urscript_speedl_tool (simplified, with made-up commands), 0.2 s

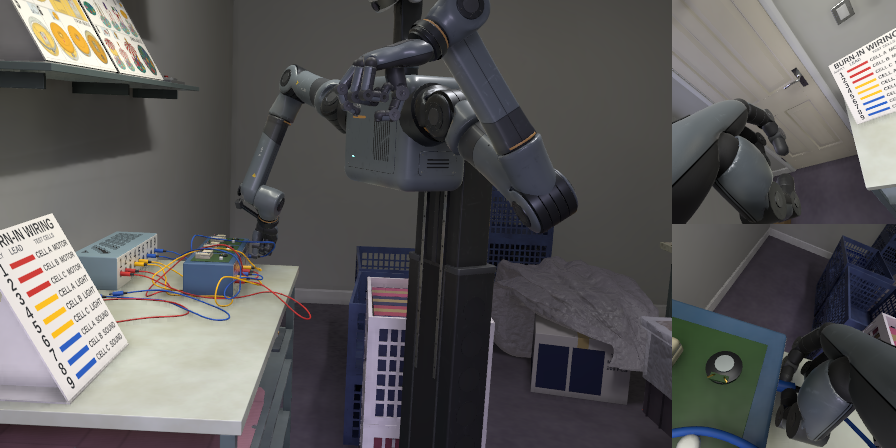R -233 455 2118, -29 95 -9, 19 15 97, 0, tips 15 40 106, 25 59 108, 6 45 64, -13 42 57. L 47 9 1081, -19 98 -7, 92 20 35, 10, tips 18 -28 107, 26 -65 109, 6 -44 75, -13 -40 67. Base. Camera 1307, 1 16 99, 100 -4 0

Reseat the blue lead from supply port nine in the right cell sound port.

right: speedl(in_tool([-0.010, 0.006, -0.004, -0.01, -0.01, -0.02]), a=5)
right: rq_move(255)
right: set_thumb([-0.010, -0.061, 0.035])
right: set_index([0.007, 0.045, 0.037])
right: set_middle([0.000, -0.005, 0.022])
right: set_ring([-0.001, 0.000, 0.017])
left: speedl(in_tool([0.000, 0.000, 0.000, 0.00, 0.00, 0.00]), a=5)
left: rq_move(228)
left: set_thumb([0.000, 0.000, 0.000])
left: set_index([0.000, 0.000, 0.000])
left: set_middle([0.000, 0.000, 0.000])
left: set_ring([0.000, 0.000, 0.000])
set_base([0.001, 0.000, 0.01])
